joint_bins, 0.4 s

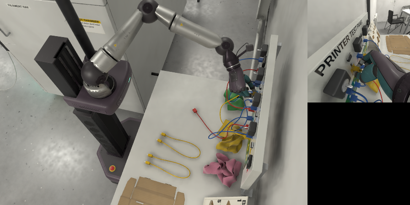R joints -55 68 -61 73 2 40 136, 731 115 303, 70 -1 -71, -2 -100 0, 4, tips 15 33 124, 16 60 125, 6 44 63, -10 41 57, -22 41 51. Torso joints 807. Base. Camera 635 -531 1276, -27 45 -85, 94 30 -14

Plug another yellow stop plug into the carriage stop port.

134 136 126 107 131 155 138 0 128 128 128 128 128 128 128 128 128 128 129 127 128 128 128 128 128 128 128
